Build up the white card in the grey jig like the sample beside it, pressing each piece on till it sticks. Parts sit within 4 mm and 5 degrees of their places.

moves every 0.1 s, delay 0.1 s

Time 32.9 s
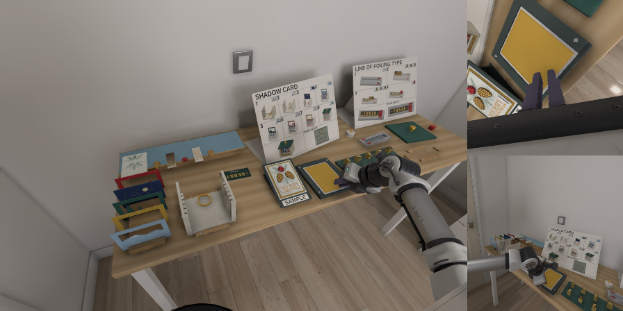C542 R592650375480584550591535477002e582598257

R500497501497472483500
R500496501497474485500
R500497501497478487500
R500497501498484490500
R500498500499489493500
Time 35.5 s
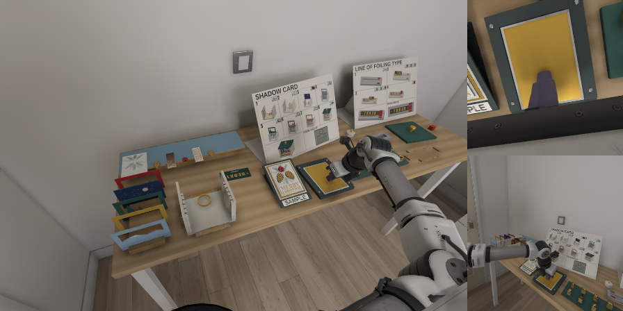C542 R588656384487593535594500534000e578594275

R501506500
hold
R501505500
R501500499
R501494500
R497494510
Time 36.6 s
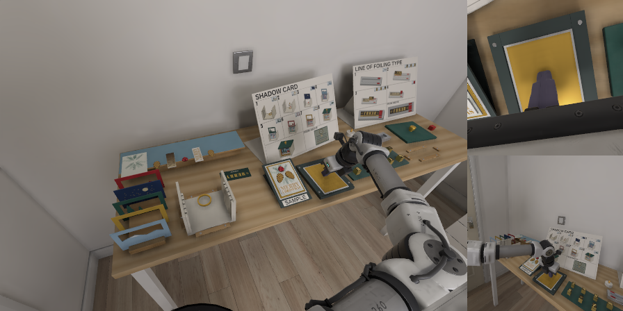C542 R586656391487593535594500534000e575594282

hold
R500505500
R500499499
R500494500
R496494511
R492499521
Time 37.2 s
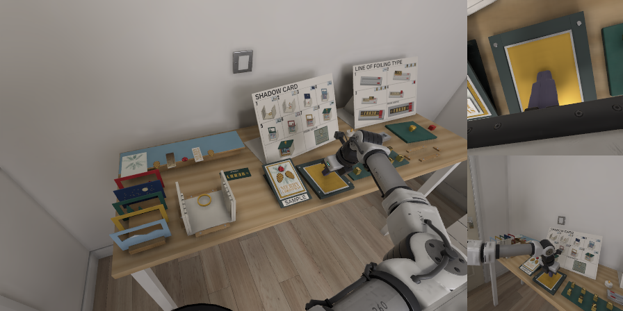C542 R586655391487593535594500534000e575594282

R494506517
R498509507
R500506501
R500506501
hold
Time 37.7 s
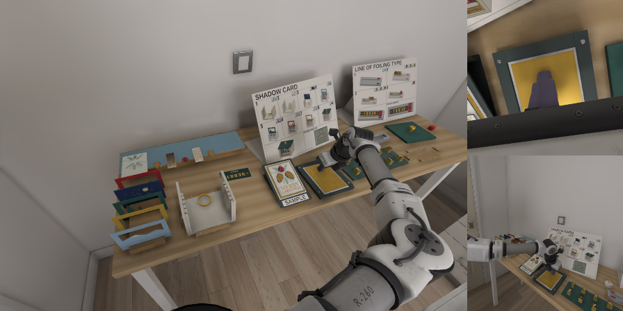C542 R584656398487593535594500534000e572594289

R500505500
R500499499
R500494500
R496494511
R493498521
R494506517
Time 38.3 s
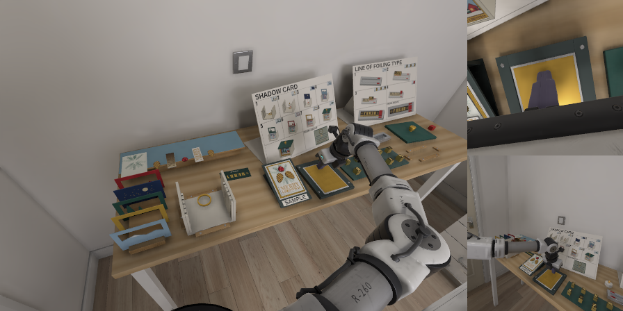C542 R583655400487593535594500534000e571593290

R498509507
R500507502
hold
R500506501
hold
hold
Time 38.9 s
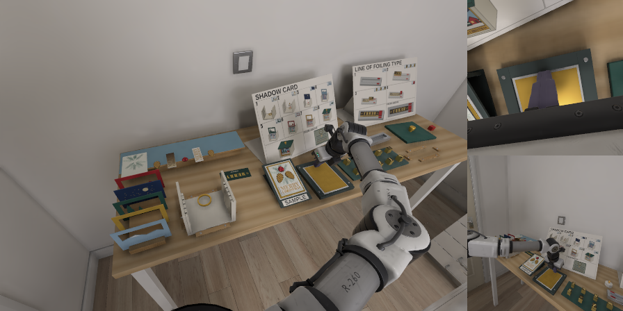C542 R582656404487593535594500534000e568594296

R500495500500500500540
R500483499500500500540
R499465500501500500540
R494455500501500500540
R482454500501501500540
R469460498501500501540
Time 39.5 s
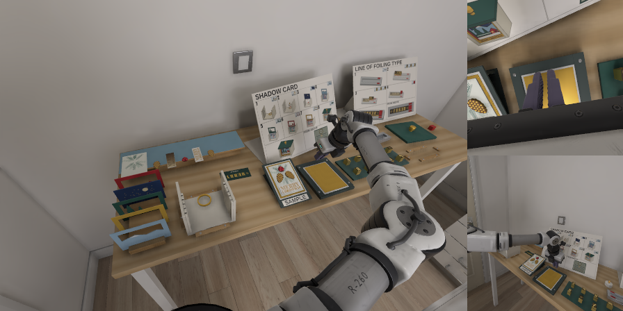C542 R581643404487592536594500534016e569587294

R459467496501500501540
R452474496500500500540
R449480496500500500540
R447485497
R446488496e498493502
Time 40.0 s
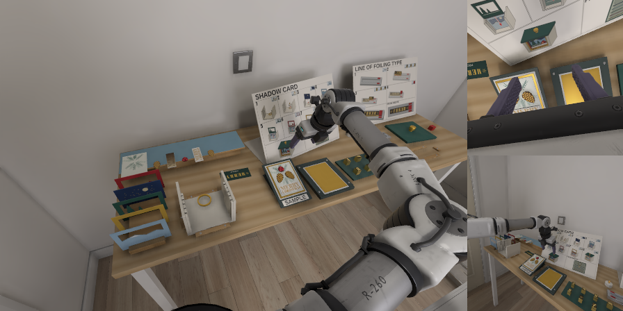C542 R558626402487592537594499533088e572577289

R446489496
R446491496501500501500
R445493496
R445495496
R445496496500500500500
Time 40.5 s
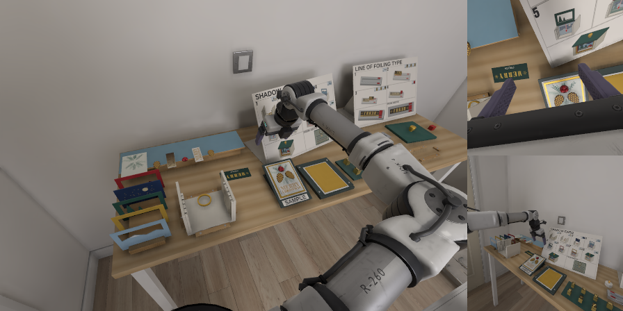C542 R528620399486591539594500533099e570573292

R446498496
R445498496
R445499497
R445500497501500500500
R445501496
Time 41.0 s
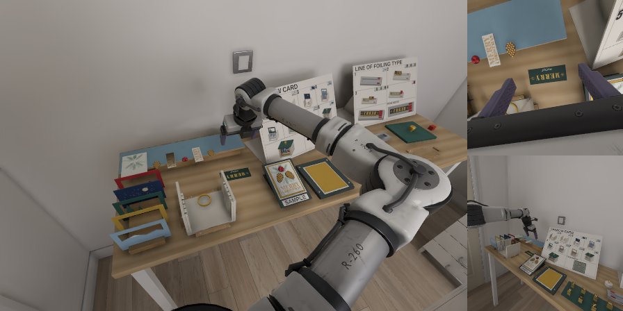C542 R498619397486591539594500533099e562568302

R445502496
R445503496
R445504496
R445505496501500500500
R446506496
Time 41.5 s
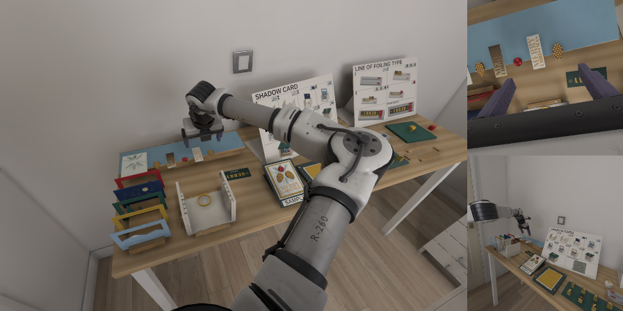C542 R468620394486591539594500533099e547565315

R446507496
R446508497
R446510497501501501500
R446512496
R446513496
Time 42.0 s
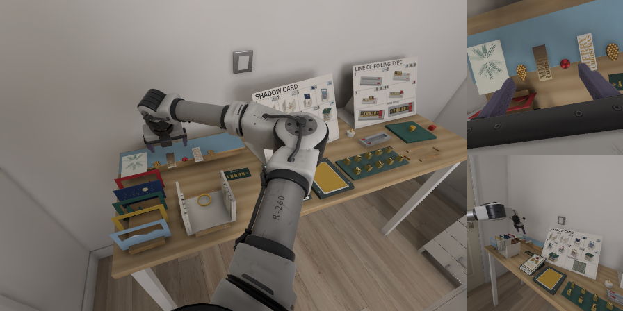C542 R438625392486590540595500532099e527565327

R447514497
R451514497
R457514497501500500500
R467511498
R478508498
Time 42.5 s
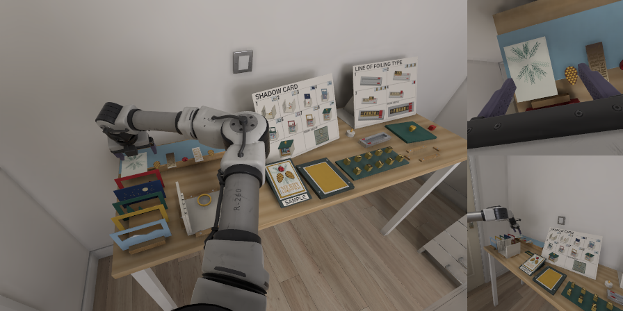C542 R411632390487590541595500532099e503570334

R489504499
hold
hold
hold
R499509502500499501500
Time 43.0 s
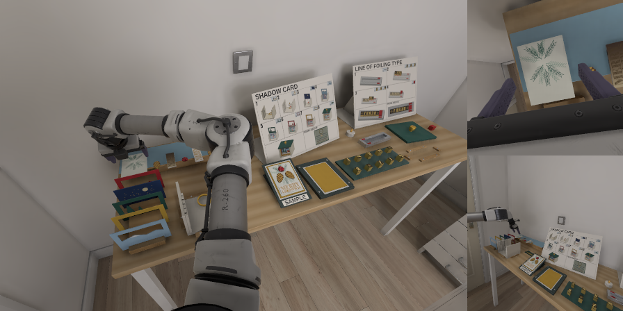C542 R405634389486590541595500532099e497571335

R498518505
R498520507501499500500
R497517506
R498513505500499500500
R499510504
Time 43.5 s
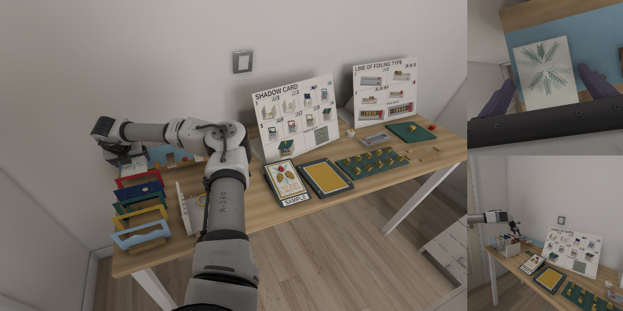C542 R404643392485590542594500533099e496576335

R500506502
hold
R500502500500501500486
hold
R500502500500500500500
hold
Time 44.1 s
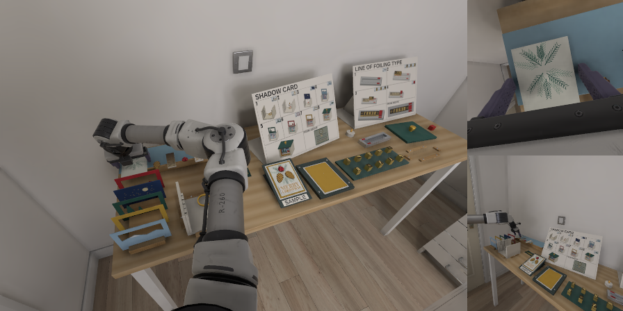C542 R403644392485590541594500534099e495577335

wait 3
R500502500500500500494
hold
hold
R500490500
R501478500
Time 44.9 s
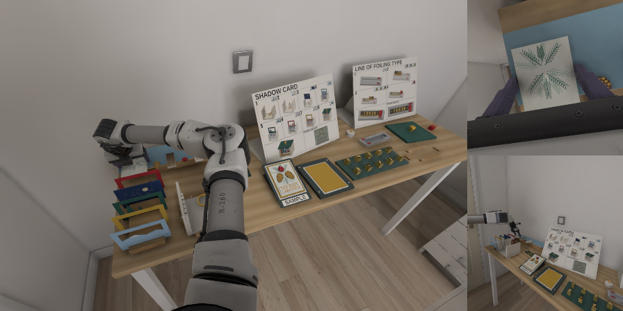C542 R403644392485590542594500534089e496577335

R504463499
R509454499
R518450498
R526453498
R535458498
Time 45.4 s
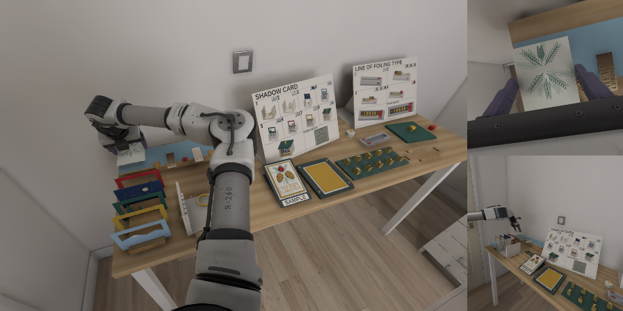C542 R408625392485589542594500534089e501567334

R542464498
R547471498499500499500
R550476498e542491485
R552480498e544496483
R554485498e544496480
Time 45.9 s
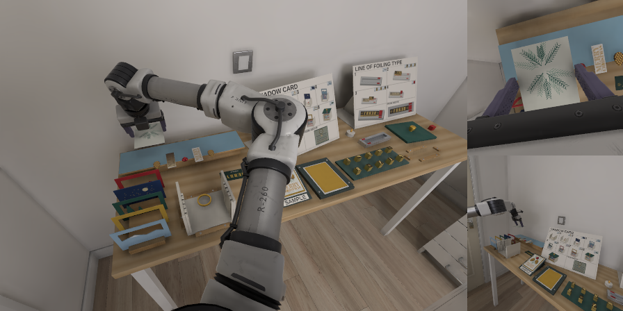C542 R430606391485590542594500534089e521558327

R555488499e542497478
R555490499
R555493498
R556495498
R556497498
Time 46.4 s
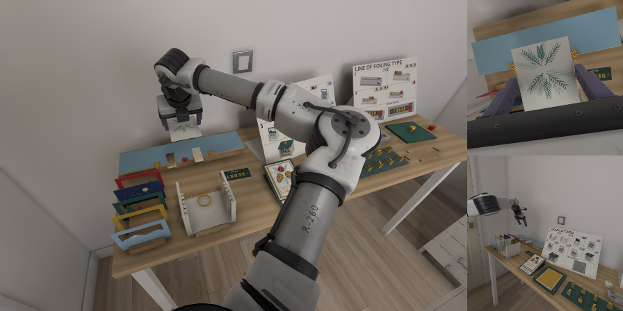C542 R461599390485590542594500534089e544557315

R556499498
R556500499
R555502499499499500500
R555503499
R556505499500500500500
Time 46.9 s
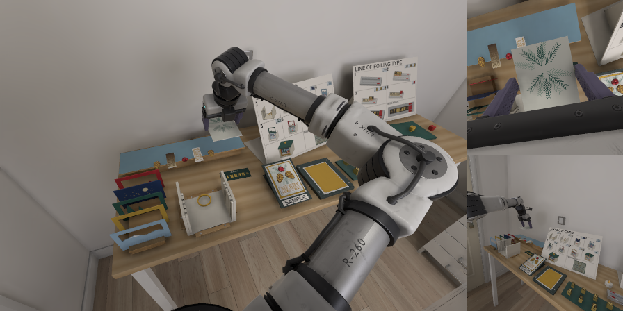C542 R491599390485590541594500534089e561561301

R556507498
R555508499
R555510499
R555512499
R554515499
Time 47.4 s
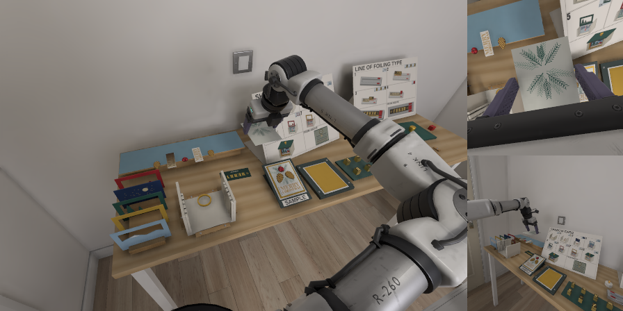C542 R522602390485590541594500534089e572568287

R554516499500500500500
R553518500
R552520500
R550524500
R548527500
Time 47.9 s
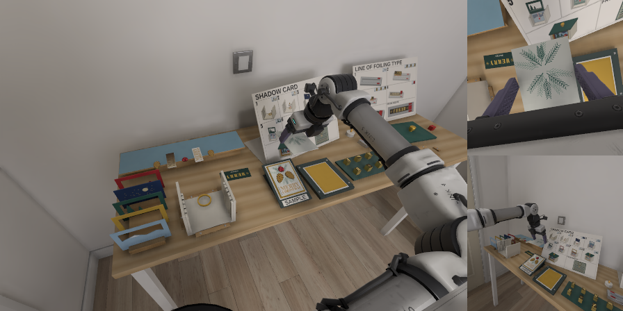C542 R551612390485590541594500535089e577576278

R546532500
R542536501
R536541501501500500500
R530545502
R523546502
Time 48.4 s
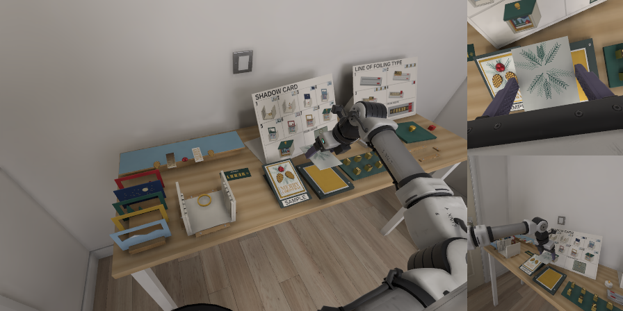C542 R575631390485590541594500535089e578587276

R517542502
R516530501
R515517500500500500500
R510506500
hold
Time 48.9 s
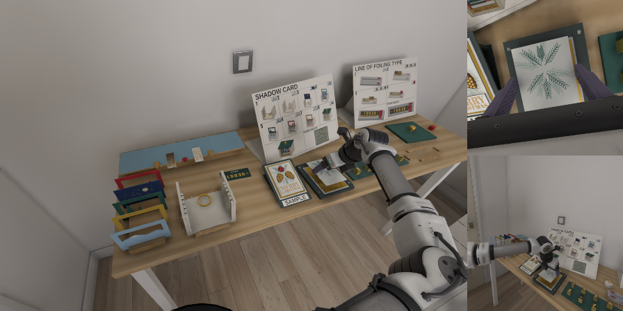C542 R585649391485590541594500535089e577596278

hold
hold
R500509499
R500517498
R500517499
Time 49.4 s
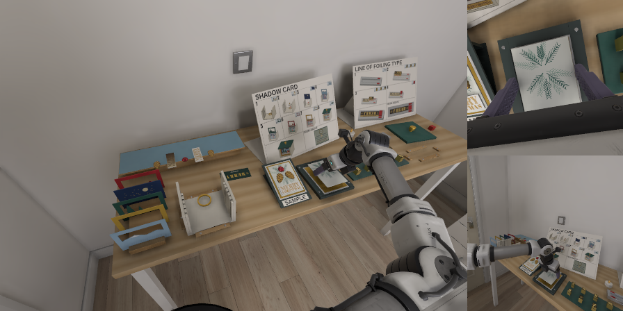C542 R586652391485590541594500535089e576597278

R500511500500501500510
R499505500500500500505
R499502500500500500500
R500501500
hold
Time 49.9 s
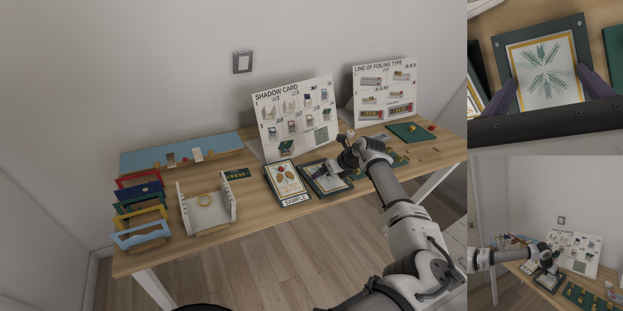C542 R586656391485590542594500534094e576600278

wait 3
R500497500
R500493500499500500500
R500491500498500499500
R500492500497500499460
R500494499496500499460
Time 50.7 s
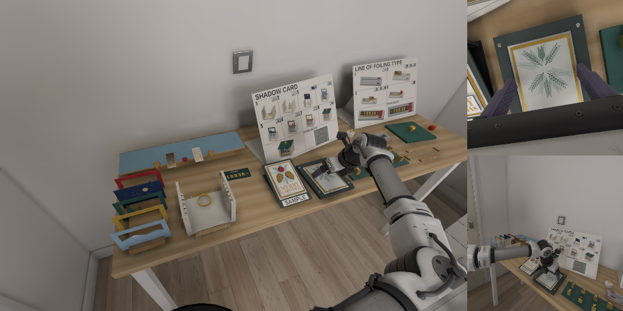C542 R586653390486591540594500534094e576598278

R500496499496500499460
R500498500497500499500
R500499500499500499460
R500502500500500500460
R500504501500500500460
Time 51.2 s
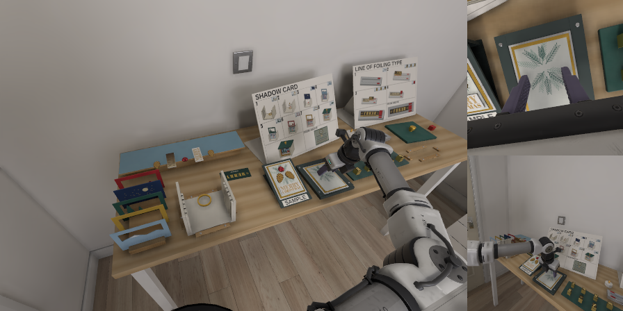C542 R586652390487593535594500534043e576595281

R500506502500500500464
R500507501
R499506501
R499505501
R500506501
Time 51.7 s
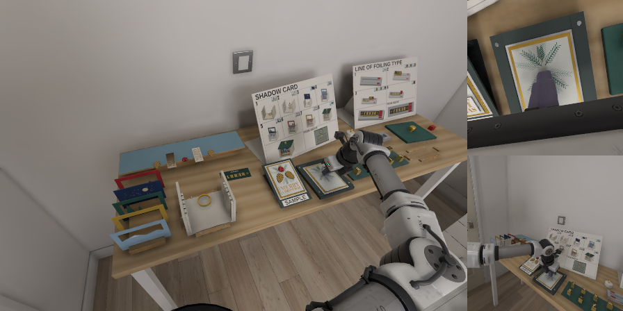C542 R586655391487593535594500534000e575596281

R500506502
R499506502
hold
hold
R499496500500500500540
R498484500500500500540
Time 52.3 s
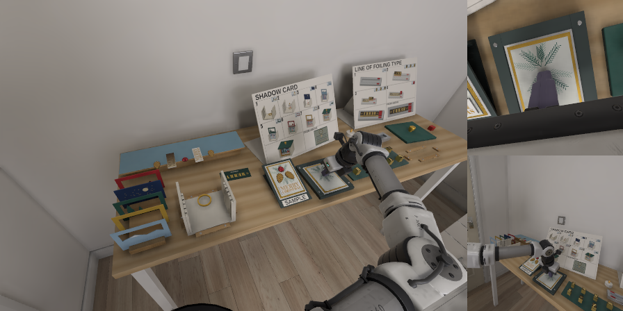C542 R586656391487593535594500534000e575597282

R491469502500500500540
R482461503500500500540
R469464504500500500539
R458470505e500489500
R452475505e499490504
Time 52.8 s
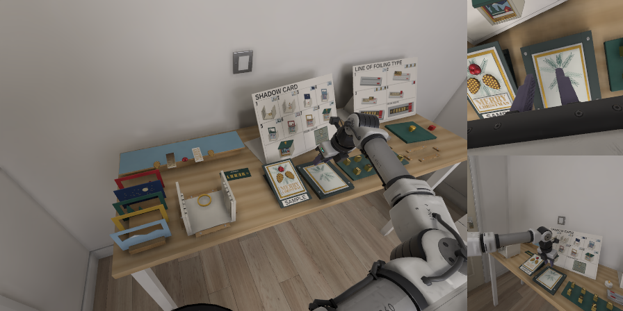C542 R576640392487593535594500534040e576589281

R450480506
R448484506
R447486506501500501500
R447492506
R446496506
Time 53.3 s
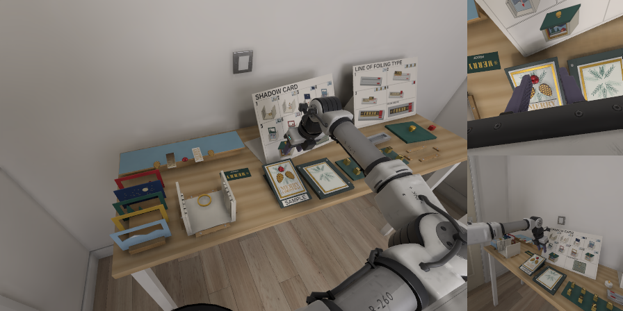C542 R548630395487592537594500534043e575584285

R445499506500501500500
R445502507
R445504507
R446505506
R446507506501500500500
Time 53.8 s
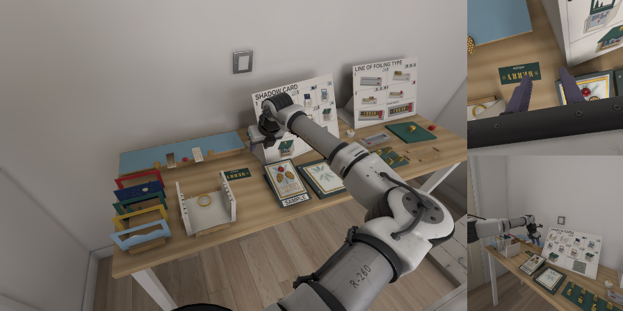C542 R517630398487592537594500533043e568581296

R446508506
R446507507
R446507507
R446506506e473505527
R446504506501501500500e471505526
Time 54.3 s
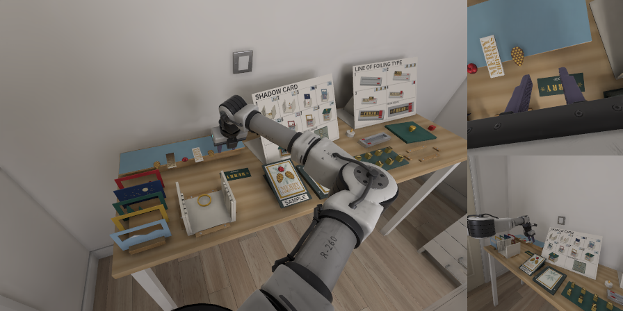C542 R488634402487592537594500533043e556581310

R449502506e469500525
R455502505
R466499504
R478498503
R489499501
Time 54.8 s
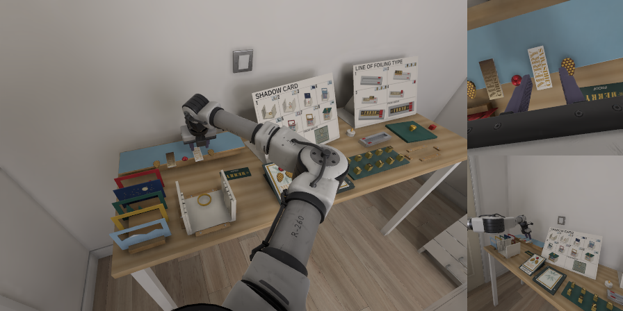C542 R464634404488592538595500532043e541581322

R496500501
hold
hold
R499509503500499501500
R498517506
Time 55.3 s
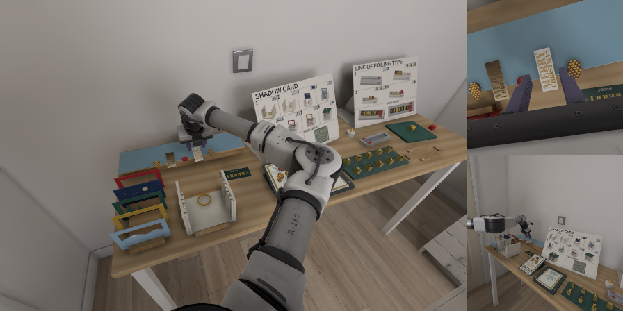C542 R462634404487591538595500532043e539580323

R498520508501499500500
R497517508501499500500
R498514506
R499510504
R500505502
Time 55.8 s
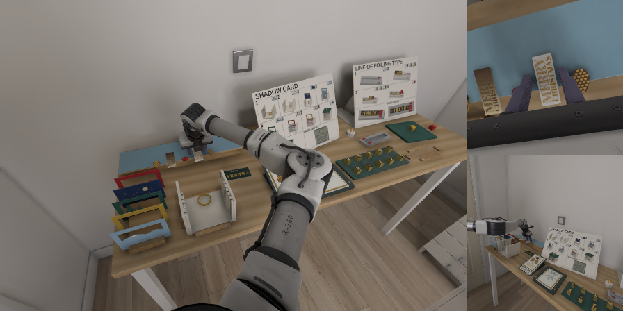C542 R461643408486591538594500534043e536585325

hold
hold
R500501500500500500482
hold
hold
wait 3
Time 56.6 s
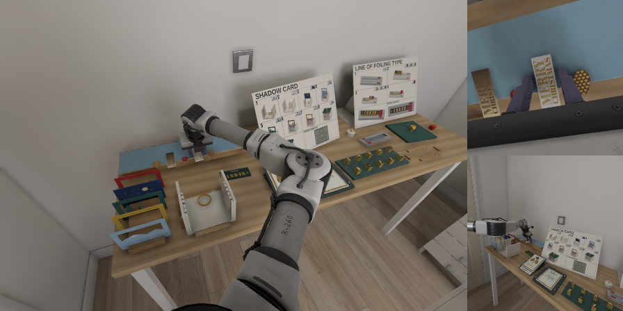C542 R461644408486591539594500533033e536586325

hold
hold
R499501500500500500494
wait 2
R500490500
R504480499499501500500
R521477495498507500500
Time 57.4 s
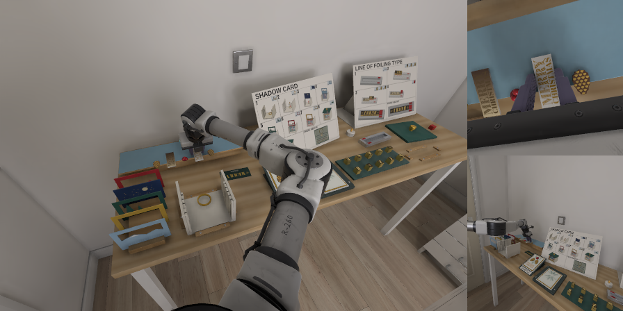C542 R461643408486591539594500533030e536585325

R538481490497513501500
R549486488496515501500
R553489486496516500500
R555492485496517500500
R555494485496517500500
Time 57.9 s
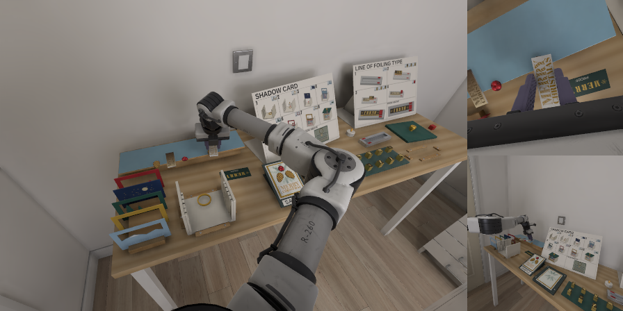C542 R481633403493593536599502512030e548579317

R555495485497516500500
R555497485497515499500
R555498485497516499500
R555499485498516499500
R556500484499516499500
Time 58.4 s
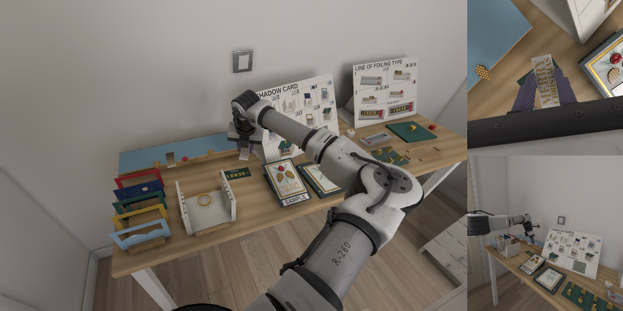C542 R511631396504595531598502481030e562576304

R555501484499516499500
R555503485499517499500
R555504486499517499500
R555505486499518498500e512503479
R556507486500518498500
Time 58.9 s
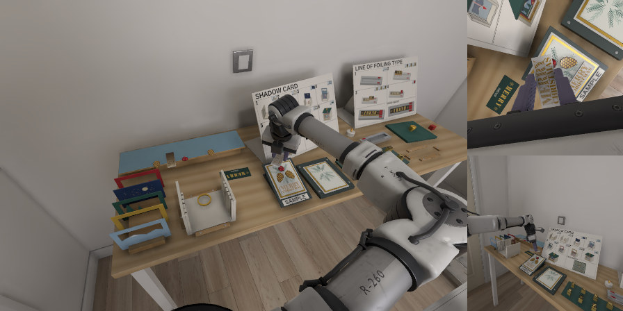C542 R542632388514595527588500452030e572575290

R555510487501519498500
R555511488501521497500
R554514491502523497500
R553518493503525496500
R547523497504526495500
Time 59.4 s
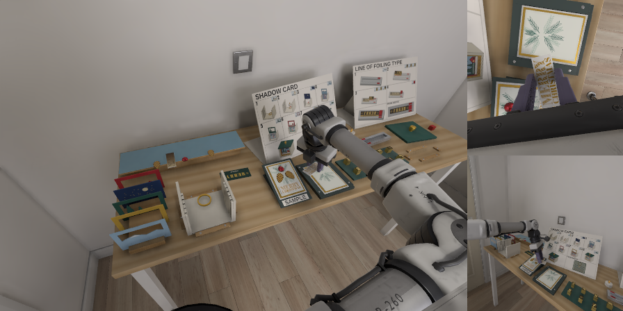C542 R572638381527594520563499422030e576578281

R538524500504523495500
R528519500503514497500
R519513499501505499500
R509506499
R502502500500500500500
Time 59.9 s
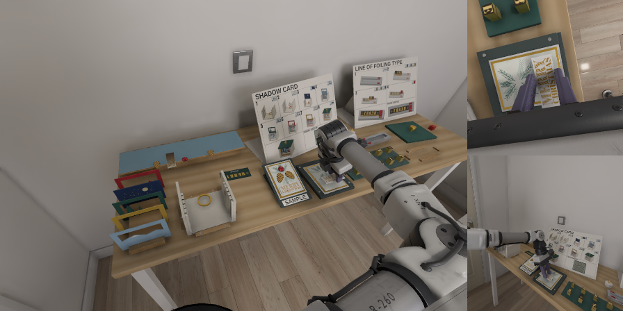C542 R591648380538592514535500406030e576584282

hold
hold
R500509500
R500517500
R500516501
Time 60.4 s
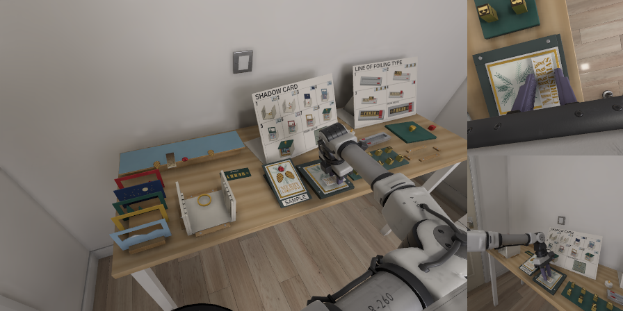C542 R592652380538592514534500406030e576585282

R500510501500500499510
R500505500500500500505
hold
hold
hold
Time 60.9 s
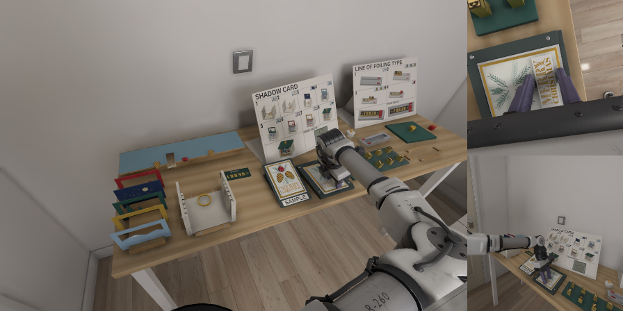C542 R592655380538592514535500406035e575587283

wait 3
R500496500
R500493500
R500493500
R499496500500500501465
R499499500499500502500
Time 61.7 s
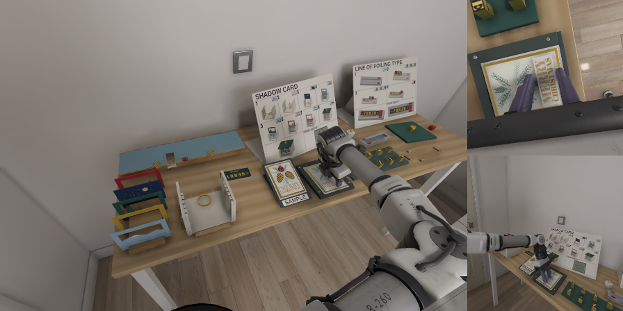C542 R592653380537592514535500406035e576586283

R500500500499500502500
R500501500
R500503500500500501500
R501504500
R501504500
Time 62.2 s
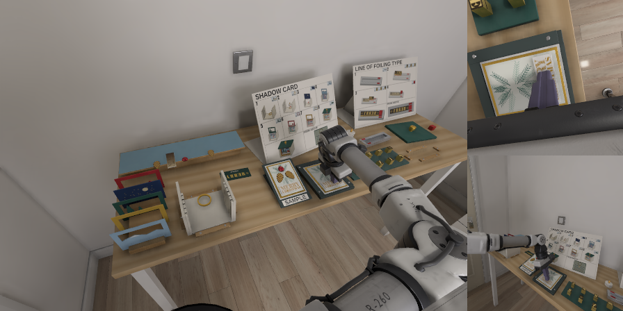C542 R592654380535593513535500406000e575586283

R501505500
R501506500
R501506500
hold
R501506500
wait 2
R500496500500497500540
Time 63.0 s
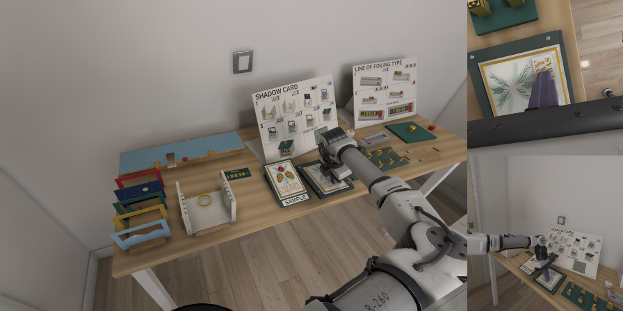C542 R592655381535593513535500406000e575587283

R498485501500493500500
R488472504500486500500
R475467506500480501500
R462471509499479502500
R453478510498481502500
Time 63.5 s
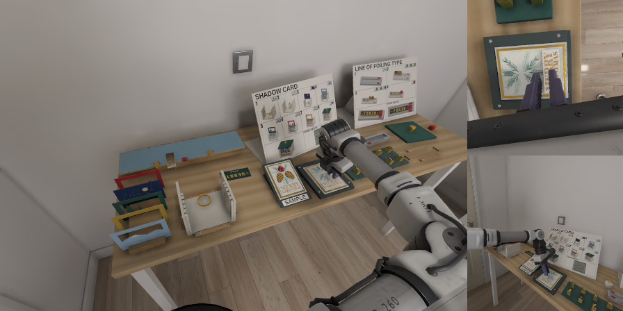C542 R587645382531593520552501415020e577582280

R446483510499481502500
R445486508499481502500
R445488508499480502500
R445490509499480502500
R444493509500480502500
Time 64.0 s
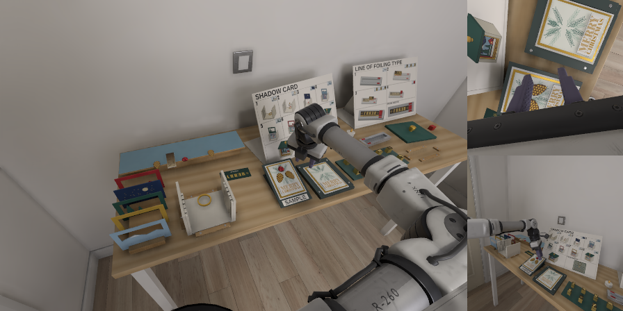C542 R558635386520594527580501440040e575577284

R443495509501480501500
R444497509502480501500
R444498510502481501500
R444499510502481500500
R444501511502480500500
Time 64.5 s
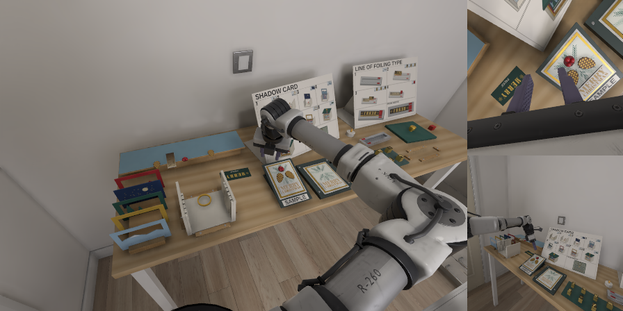C542 R528632391507594534596503473040e570577293

R445502513503481500500
R445502515504482500500
R445503516504482500500
R446503516504482500500
R450502517504484500500
